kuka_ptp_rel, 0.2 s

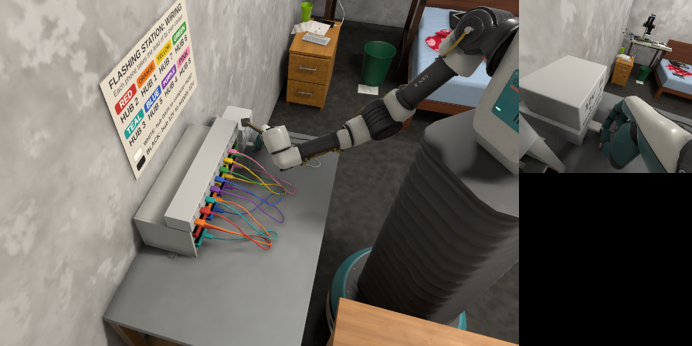R joints 17 17 58 -29 -80 139, 428 -526 813, 34 -28 -90, -63 -77 0, 0, tips 17 38 105, 19 52 109, 7 45 63, -10 43 56, -22 41 51. Torso joints 438. Base. Camera 779 344 1768, -25 -60 -76, -92 39 0

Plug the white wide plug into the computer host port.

PTP_REL {A1 -0.46, A2 -0.07, A3 0.70, A4 0.00, A5 -0.30, A6 0.02}
SET_thumb({thumb_x -1.7, thumb_y -15.5, thumb_z 8.9})
SET_index({index_x -4.0, index_y 19.0, index_z 9.7})
SET_middle({middle_x -0.5, middle_y -1.6, middle_z 5.0})
SET_ring({ring_x 0.1, ring_y -2.8, ring_z 4.8})
SET_little({little_x -0.2, little_y -0.6, little_z 2.8})
